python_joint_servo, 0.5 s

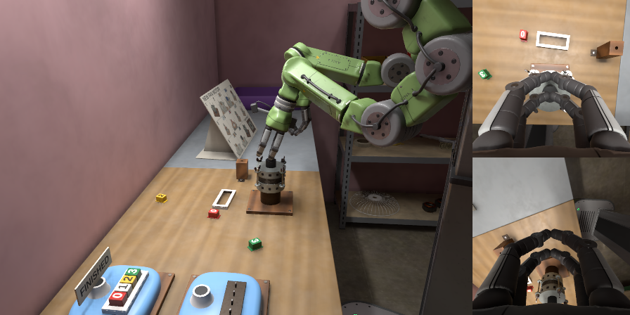R joints -11 -45 96 52 132 130 -40, 414 -137 173, 0 -1 -100, -100 -6 0, 0, tips 18 -7 146, 18 6 146, -18 5 146, -18 -8 145. L joints -26 -47 75 82 126 117 -84, 417 104 170, 32 12 -94, 38 -93 1, 0, tips 18 6 146, 18 -7 147, -18 -8 145, -18 4 145. Torso joints 797. Base. Camera -29 1008 563, 48 -79 -37, -86 -51 -4
right.servo_j([-0.184, -0.778, 1.676, 0.910, 2.310, 2.274, -0.706])
right.gripper.move(0.000)
right.move_thumb(0.018, -0.007, 0.146)
right.move_index(0.018, 0.006, 0.146)
right.move_middle(-0.018, 0.005, 0.146)
right.move_ring(-0.018, -0.008, 0.145)
left.servo_j([-0.451, -0.821, 1.306, 1.428, 2.199, 2.047, -1.473])
left.gripper.move(0.000)
left.move_thumb(0.018, 0.006, 0.146)
left.move_index(0.018, -0.007, 0.147)
left.move_middle(-0.018, -0.008, 0.145)
left.move_ring(-0.018, 0.004, 0.145)
torso.move(0.797)
base.move(0.000, 0.000, 0.000)

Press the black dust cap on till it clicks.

right.servo_j([-0.184, -0.779, 1.681, 0.908, 2.308, 2.278, -0.709])
right.move_thumb(0.018, -0.004, 0.145)
right.move_index(0.018, 0.003, 0.145)
right.move_middle(-0.018, 0.001, 0.144)
right.move_ring(-0.018, -0.004, 0.144)
left.servo_j([-0.366, -0.688, 1.381, 1.256, 2.216, 2.137, -1.669])
left.gripper.move(0.034)
left.move_thumb(0.018, 0.029, 0.147)
left.move_index(0.018, -0.029, 0.147)
left.move_middle(-0.018, -0.030, 0.147)
left.move_ring(-0.018, 0.030, 0.147)
torso.move(0.796)
